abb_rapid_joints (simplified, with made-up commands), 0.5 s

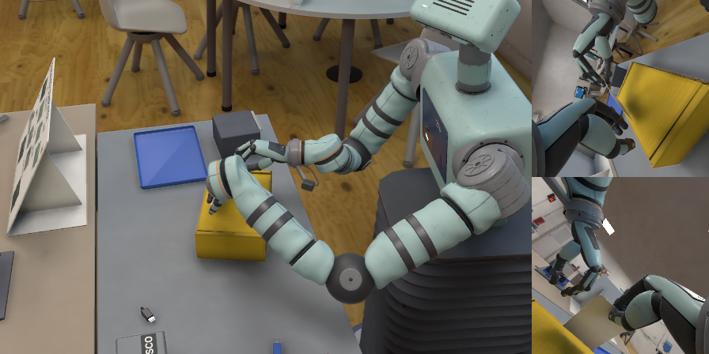R joints 35 8 -41 119 -19 -95 79, 526 -42 175, 76 -9 -64, 63 -10 77, 0, tips 13 33 104, 17 41 105, 4 43 105. L joints 62 29 -26 84 101 -92 -32, 584 43 138, 36 -11 -92, 14 99 -7, 16, tips 13 -25 104, 18 -54 105, 4 -54 105. Torso joints 222. Base. Camera 536 1090 1025, -5 -79 -61, -100 6 0
T_ROB_R: MoveAbsJ [35.4,7.6,-40.5,118.8,-19.0,-95.4,79.4], v10, fine, tool0;
T_ROB_R: g_MoveTo 0.0;
T_ROB_R: Set_thumb [13.0,33.1,103.5];
T_ROB_R: Set_index [17.0,41.5,105.1];
T_ROB_R: Set_middle [4.1,42.8,104.8];
T_ROB_L: MoveAbsJ [62.5,28.5,-26.1,83.9,100.7,-91.8,-32.1], v10, fine, tool0;
T_ROB_L: g_MoveTo 16.0;
T_ROB_L: Set_thumb [12.9,-25.0,104.4];
T_ROB_L: Set_index [17.8,-53.6,104.9];
T_ROB_L: Set_middle [3.5,-53.7,105.4];
Set_torso [222.5];
Set_base [0.0,0.0,0.0];

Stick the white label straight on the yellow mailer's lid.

T_ROB_R: MoveAbsJ [30.7,8.6,-44.5,118.7,-24.2,-93.8,83.8], v80, fine, tool0;
T_ROB_R: Set_thumb [14.8,41.2,100.6];
T_ROB_R: Set_index [16.9,34.7,101.9];
T_ROB_R: Set_middle [4.2,40.2,103.5];
T_ROB_L: MoveAbsJ [63.1,25.6,-27.9,83.3,97.4,-89.9,-31.0], v60, fine, tool0;
T_ROB_L: g_MoveTo 16.2;
T_ROB_L: Set_thumb [13.0,-24.8,104.5];
T_ROB_L: Set_index [17.8,-53.8,105.0];
T_ROB_L: Set_middle [3.6,-53.9,105.5];
Set_base [0.0,-0.1,0.0];
